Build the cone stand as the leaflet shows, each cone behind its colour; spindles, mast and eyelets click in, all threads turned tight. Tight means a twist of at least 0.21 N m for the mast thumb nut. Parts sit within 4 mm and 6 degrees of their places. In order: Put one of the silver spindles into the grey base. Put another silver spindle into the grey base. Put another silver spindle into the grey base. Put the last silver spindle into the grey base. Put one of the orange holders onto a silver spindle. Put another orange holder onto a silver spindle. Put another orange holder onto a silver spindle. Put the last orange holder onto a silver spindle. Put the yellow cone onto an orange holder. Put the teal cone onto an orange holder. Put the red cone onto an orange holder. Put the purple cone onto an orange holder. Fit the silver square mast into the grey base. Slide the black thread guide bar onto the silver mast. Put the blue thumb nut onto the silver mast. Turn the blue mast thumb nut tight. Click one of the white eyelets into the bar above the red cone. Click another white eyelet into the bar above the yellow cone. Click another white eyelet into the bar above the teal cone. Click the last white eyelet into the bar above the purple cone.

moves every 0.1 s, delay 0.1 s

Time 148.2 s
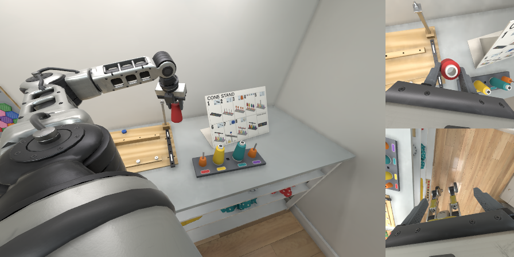C538 R593546255500600500565500424110e610503186 L487577380505591541599501487043e419535326 E549538

L536520463499494500500
L536519463499494500500
L536519463500494500500
L536519464500494499500e537505522
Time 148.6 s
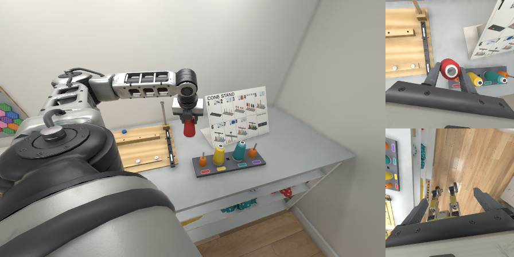C538 R593546255500600500565500424110e610503186 L504587363500591541600501497043e432537337 E549538

L534518467500494499500e540504520
L526514474500496499500
L517510482499497500500
L508504491
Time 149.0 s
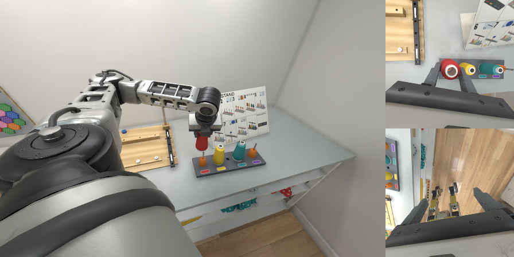C538 R593546255500600500565500424110e610503186 L515593352499591541600500503043e444539342 E549538

L503501497
hold
hold
hold
L499509500501500500500
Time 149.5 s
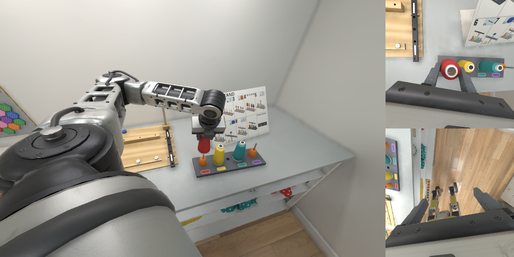C538 R593546255500600500565500424110e610503186 L517593350498592540600500504043e447539344 E549538

L498520500
L499533500
L500542500
L500542500
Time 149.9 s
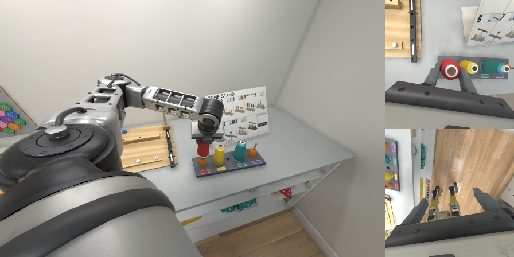C538 R593546255500600500565500424110e610503186 L516602351498591541600500504043e447542344 E549538

L500535499
L500524500
L500514500
L500506500
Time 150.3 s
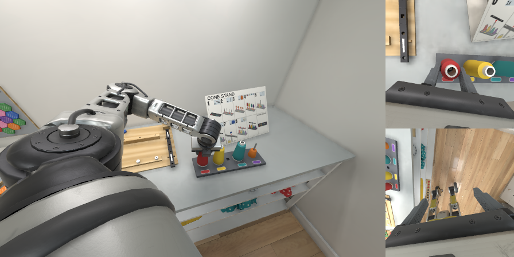C538 R593546255500600500565500424110e610503186 L516617350498591541600500504043e450547344 E549538

hold
hold
hold
L500500500500500500525
hold
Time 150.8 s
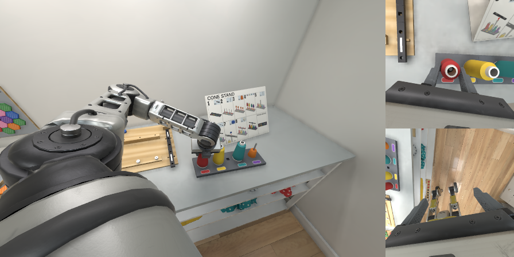C538 R593546255500600500565500424110e610503186 L516619350498591541600500504043e450548344 E549538

hold
hold
L499494500
L499485500
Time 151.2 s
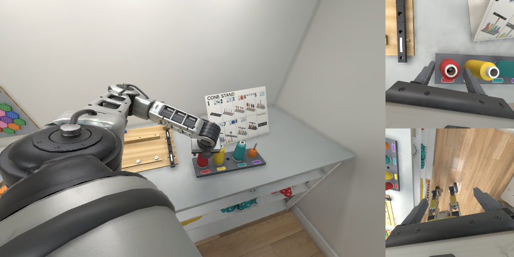C538 R593546255500600500565500424110e610503186 L516619351498591541600500504068e450548344 E549538

L498475500498499500500
L495467500497499499500e488484498
L488464501497499499500
L482466501497498500500
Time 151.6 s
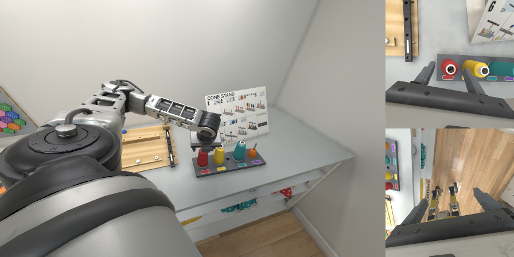C538 R593546255500600500565500424110e610503186 L515609351499592539600500505068e446544343 E549538

L477471502497498500500
L472477503497498500500
L466483504496498500500
L461488505496498500500
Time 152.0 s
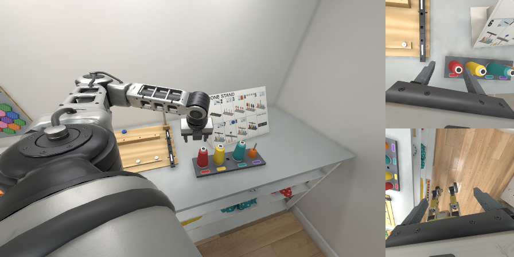C538 R593546255500600500565500424110e610503186 L505596351498594535600499507068e435538338 E549538

L456493506496498499500
L451497507496498499500
L448501507496498500500e460495459
L447504506496498500500
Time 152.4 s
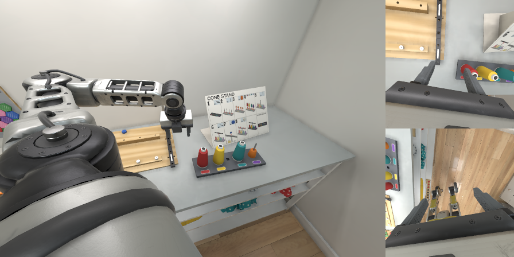C538 R593546255500600500565500424110e610503186 L484593354498596528599499510068e413534320 E549538

L448505506496498500500
L447505506495498500500
L447505506495498500500
L447505507496497500500e485499466
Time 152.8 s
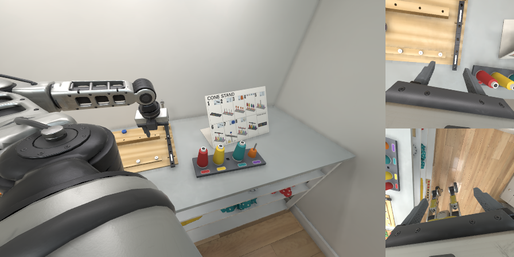C538 R593546255500600500565500424110e610503186 L464594356498597523599499513068e404532306 E549538

L448505507496497500500
L448505507496498499500
L447505506496498500500
L447505506495498500500e496500485
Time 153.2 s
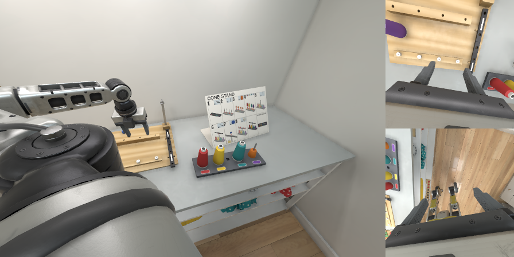C538 R593546255500600500565500424110e610503186 L438597359499599516599498517068e398531291 E549538

L448505507495498500500e498502492
L448505507496498500500e499502496
L447505506496498500500e499503497
L447505506496498500500
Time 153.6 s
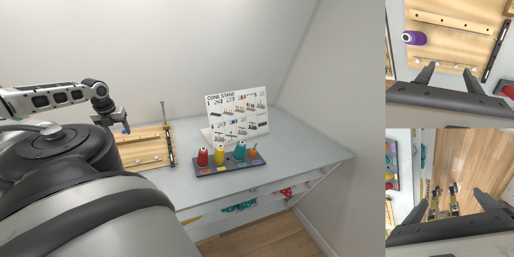C538 R593546255500600500566500424110e610503186 L419598362499600509598499520068e398531289 E549538

L449505507496498500500
L450505506496498500500
L458504505497498500500
L469503504497499500500
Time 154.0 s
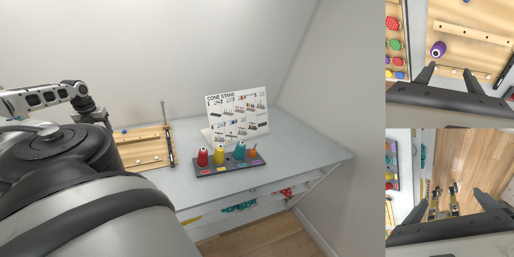C538 R593546255500600500565500424110e610503186 L396601364500600503597499523068e398533291 E549538

L482501503
L492500501
hold
L500500500
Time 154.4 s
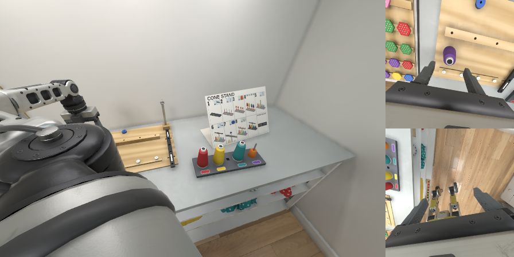C538 R593546255500600500565500424110e610503186 L387602365500600500597500524068e399534295 E549538

hold
hold
L500500500500499500500
hold
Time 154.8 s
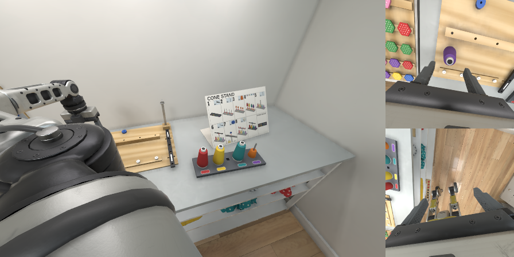C538 R593546255500600500565500424110e610503186 L387602365500600500597500524068e399534295 E549538

hold
L500510500
L501522500
L501535500
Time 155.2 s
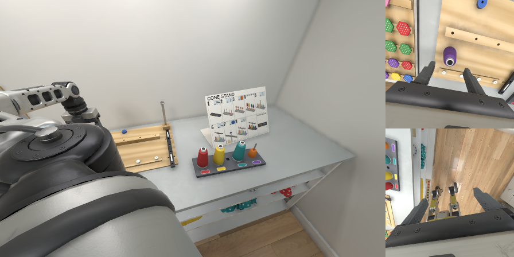C538 R593546255500600500565500424110e610503186 L387605365500600500597500525068e399534295 E549538

L500541500
L500535500
L500524500
L500511500
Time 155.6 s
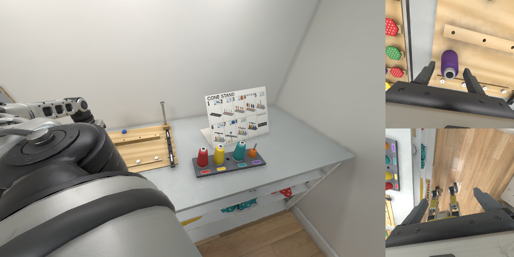C538 R593546255500600500565500424110e610503186 L387621365500600500597500525068e401540299 E549538

L500503500
hold
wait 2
L500500500500500500469
hold
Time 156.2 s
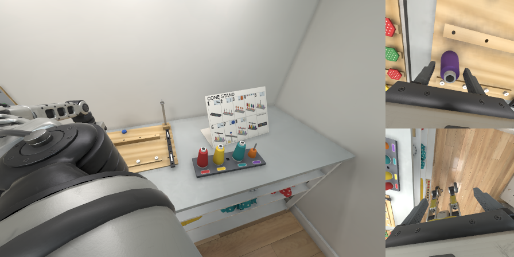C538 R593546255500600500565500424110e610503186 L387622365500600500597500524067e401541299 E549538

hold
hold
L501494500
L502485500500499500494
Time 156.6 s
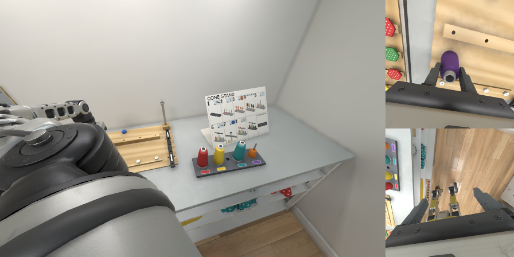C538 R593546255500600500565500424110e610503186 L387621365500600500597500524043e401541299 E549538

L510475502500498500500
L522468504499497500500e498490495
L535468506499497500500
L544474507500496500500
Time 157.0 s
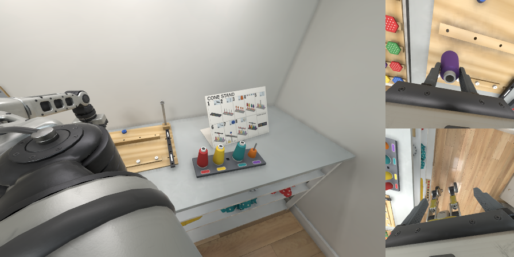C538 R593546255500600500565500424110e610503186 L396608367500600500596500528043e400536297 E549538

L549478508500496500500
L551479508500496500500
L551480508500496500500
L550481508500496499500
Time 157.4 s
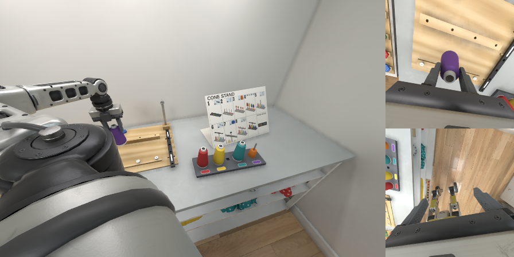C538 R593546255500600500565500424110e610503186 L415600370499600500594501533043e401533299 E549538

L542483507500497499500
L531487506500498500500e506503513
L518492504
hold
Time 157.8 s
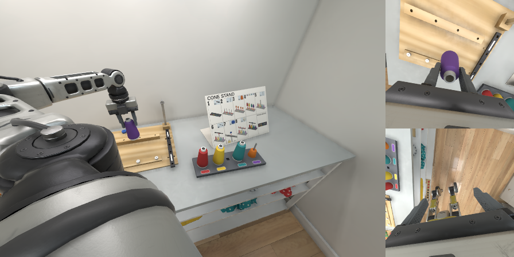C538 R593546255500600500565500424110e610503186 L431594373499600500593501537043e403532306 E549538

L501500500
hold
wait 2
L500499499500499500500 B500500499
B500500491
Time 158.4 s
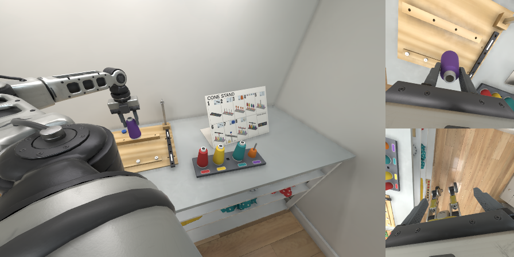C538 R593546255500600500565500424110e610503186 L432594373500600500593500537043e404533307 E549538

B500500477
L501500501 B500500461
R501500499 L502500501500501500500 B500500447
B500500437
